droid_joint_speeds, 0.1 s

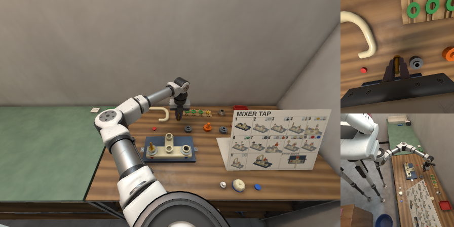R joints -52 87 91 90 94 89 131, 795 72 874, 1 1 -100, 20 -98 -1, 13. Torso joints 645. Base. Head 11 45. Camera 250 16 1440, 70 14 -70, 20 -98 0

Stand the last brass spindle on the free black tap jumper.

[-0.32, 0.11, -0.10, 0.82, -0.13, 0.11, -0.50, 1.00, 0.000, 0.000, 0.000, 0.00, 0.00, 0.00]
